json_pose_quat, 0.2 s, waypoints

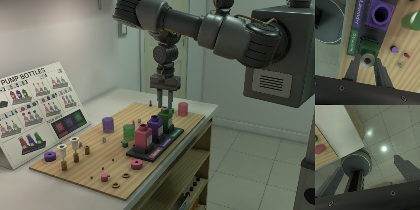R 488 -312 298, 0 0 -100, 0 -100 0, 110. L 456 163 131, 0 0 -100, 96 26 0, 30. Base. Camera -285 1118 595, 59 -72 -36, -77 -63 0
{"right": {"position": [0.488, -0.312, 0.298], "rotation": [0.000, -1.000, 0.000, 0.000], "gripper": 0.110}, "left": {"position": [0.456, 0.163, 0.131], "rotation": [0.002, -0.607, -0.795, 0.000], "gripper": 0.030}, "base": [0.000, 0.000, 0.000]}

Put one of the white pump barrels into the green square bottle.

{"right": {"position": [0.489, -0.311, 0.298]}, "left": {"gripper": 0.043}}
